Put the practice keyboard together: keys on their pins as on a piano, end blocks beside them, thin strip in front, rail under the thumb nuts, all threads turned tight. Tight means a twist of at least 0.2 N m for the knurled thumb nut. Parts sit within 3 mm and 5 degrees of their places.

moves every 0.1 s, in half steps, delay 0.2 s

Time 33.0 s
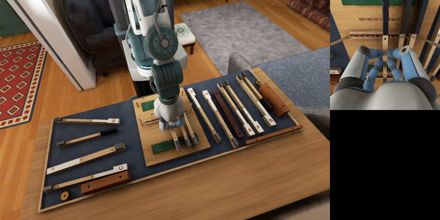C556 R497638324500600501588500452016t500483657i518500657m500518657r483500657e481517368

R500512500i471499482m501472483r527499484
Ri471499482m501472483r527499484
R500504500i471499482m501472483r527499484
Ri471499482m501472483r527498484
Ri471498482m501472483r527498484
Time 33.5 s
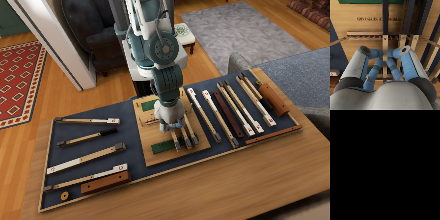C556 R497640324500600500588500452016t500483657i518500657m500518657r483500657e482518365

Ri471498482m501472483r527498484
Rt500514493i478499487m501479488r521499488
Rt500505498i492500497m500492497r507500497
R500502500t500499500i501500500m500501500r499500500
Rt500497500i503500500m500503500r497500500
Rt500495499i505500499m500505499r495500499
Rt500493500i507500500m500507500r493500500
Rt500492500i507500500m500507500r493500500
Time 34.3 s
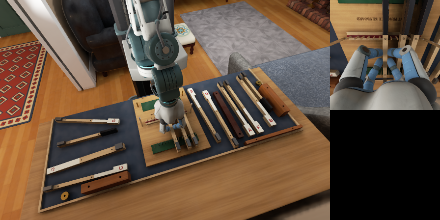C556 R497641324500600500588500452022t500480657i521500658m500521658r480500657e482518364

Rt500496500i503500500m500503500r496500500
R498492501t500499500r499500500
R498478501i499500500
R496460501499502498500
R489440502499506498500
